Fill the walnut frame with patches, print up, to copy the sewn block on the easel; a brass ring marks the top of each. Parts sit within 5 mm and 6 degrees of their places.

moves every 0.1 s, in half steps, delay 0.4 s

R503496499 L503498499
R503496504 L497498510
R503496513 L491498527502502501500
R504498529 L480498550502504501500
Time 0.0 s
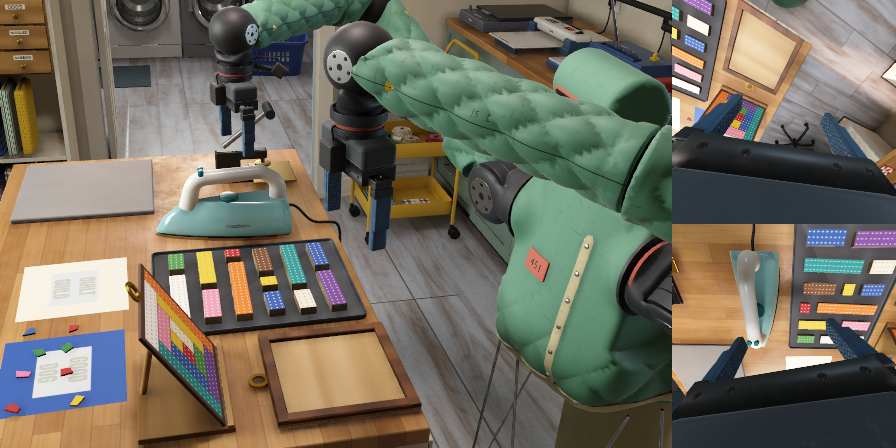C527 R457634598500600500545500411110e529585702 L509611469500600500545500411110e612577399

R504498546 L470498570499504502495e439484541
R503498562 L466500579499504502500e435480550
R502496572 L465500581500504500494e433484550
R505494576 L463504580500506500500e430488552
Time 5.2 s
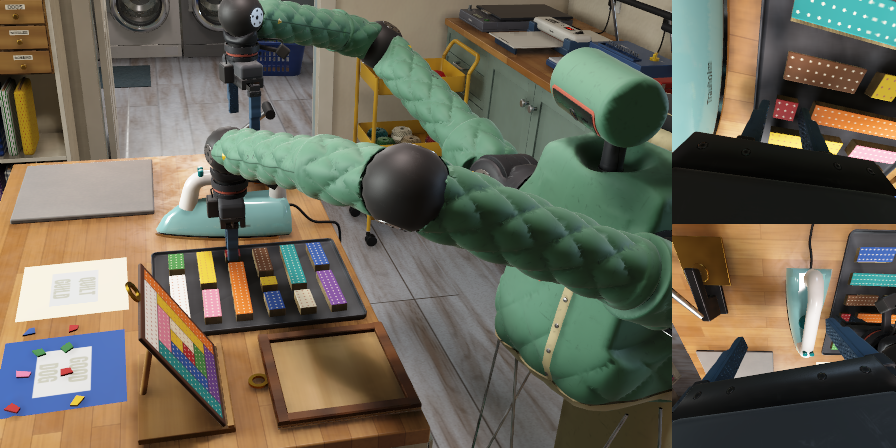C527 R457634631500600500545500411110e536613723 L455685581499600500519500402041e529601481

hold
hold
hold
hold
hold
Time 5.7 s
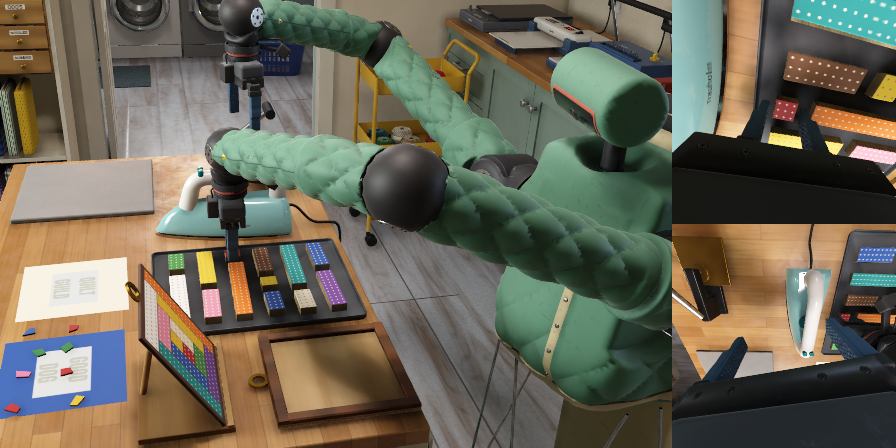C527 R457634631500600500545500411110e536613723 L455685581499600500519500402040e529601481

L503484499e496504513
L504470496e499496511
L514462480e506490492
L527462460e513486469
L542466434e521482444
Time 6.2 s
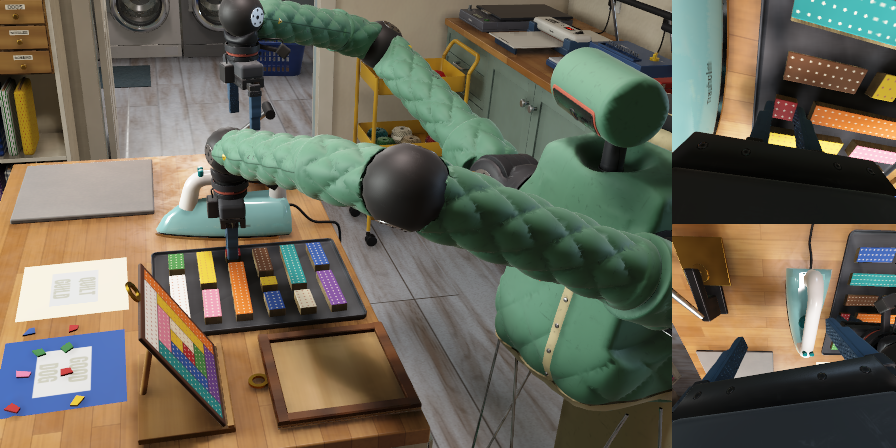C527 R457634631500600500545500411110e536613723 L455685581499600500519500402029e529601481

L553472415e530480426
L556486409e532486422
L556494409e533492420
L555498411499498497500e534496423
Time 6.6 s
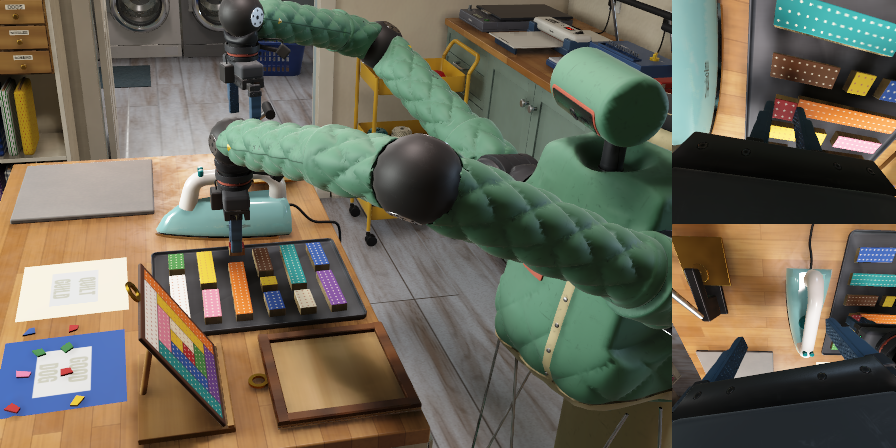C527 R457634631500600500545500411110e536613723 L460677572499600500519500402029e534594472

L556498409e539496421
L557498408e541498422
L557498408e545498422
L556496409e546500425
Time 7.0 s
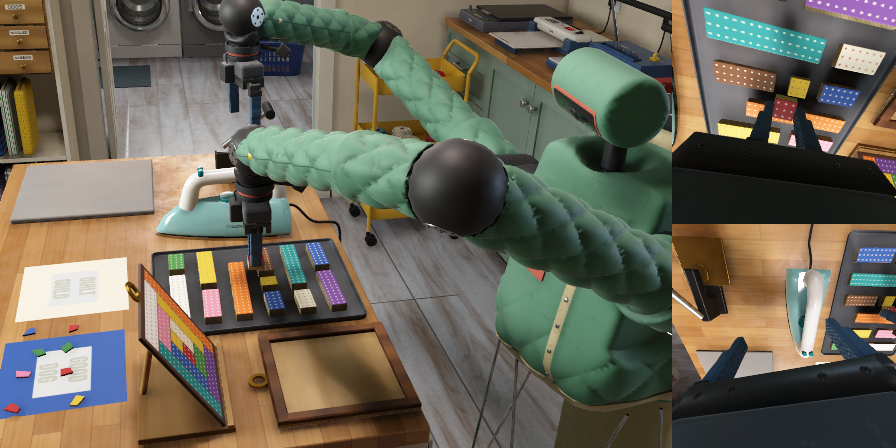C527 R458633631500600500545500411110e536613723 L470676556499600500519501402029e541590458

L557496408e551504425
L556498409500498500500e554506426
L556500409e555508429
L556498409e560508429
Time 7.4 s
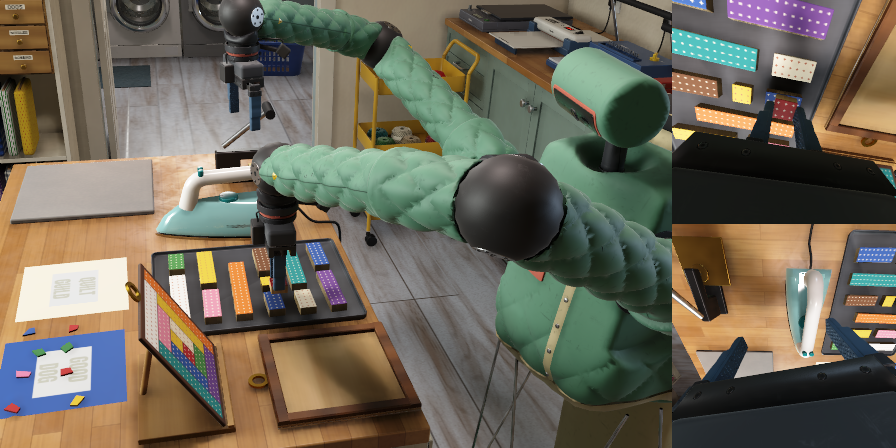C527 R457634631500600500545500411110e536614723 L481676536499600500520500402029e552587439

L556496409e560512432
L555498411e563514435
L552498412e563514440
L547500423e557516448
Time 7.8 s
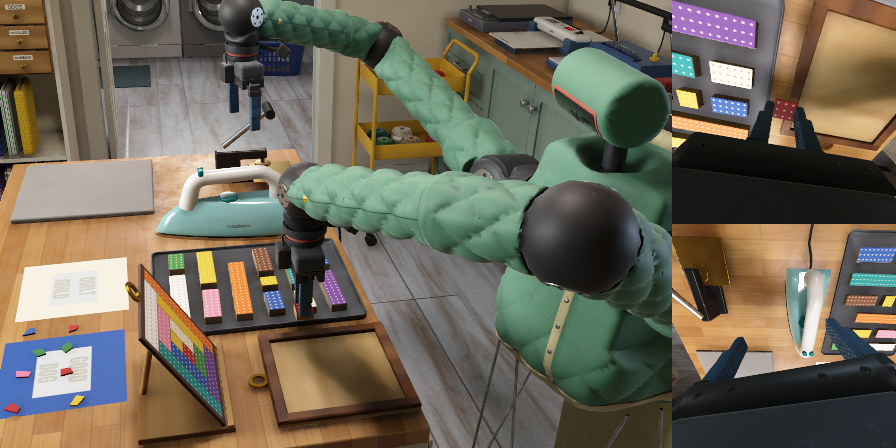C527 R457633631500600500545500411110e536614723 L495676514499600501520501402029e571587417

L537500443e540514464
L526502461498498499500
L514502476
L509506487
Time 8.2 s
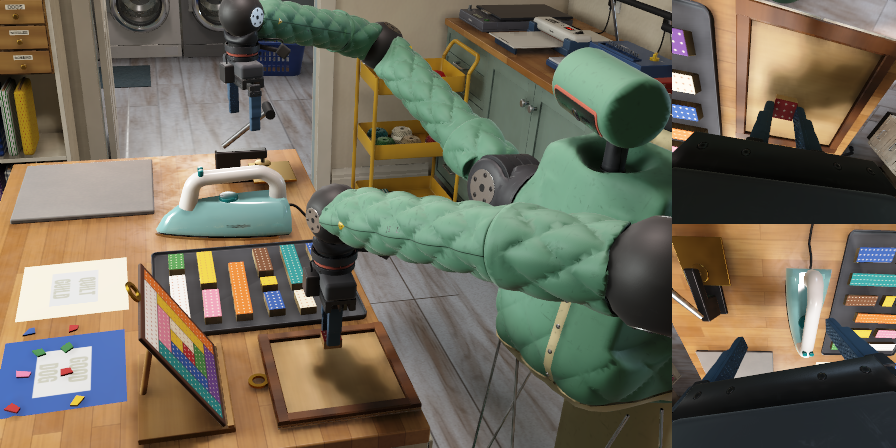C527 R457633631500600500545500411110e536614723 L504676498499600501520501402029e583588406

L505506494
L504506497
hold
L503500499
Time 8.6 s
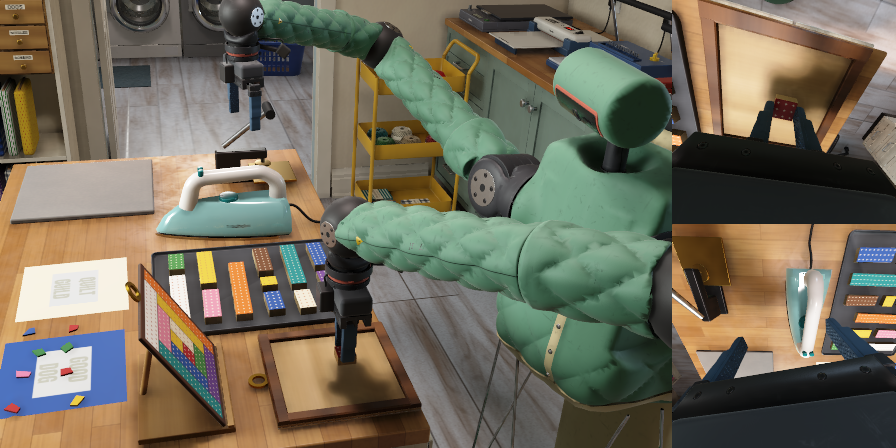C527 R457634631500600500545500411110e536614723 L509677490500600500521500402029e591590400

hold
hold
hold
L505504498
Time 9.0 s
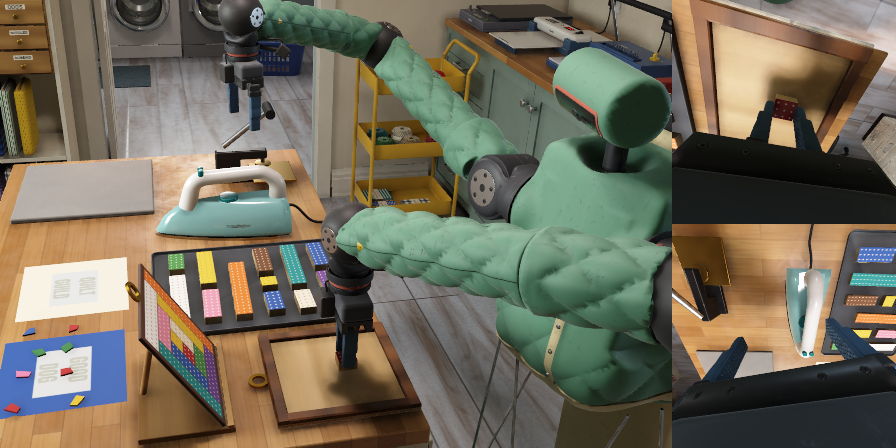C527 R457634631500600500545500411110e536614723 L509679490500600500521500402029e591591399

L505510498501498498500
L505516498
L503518499
L503514499
L503508499
L504504500
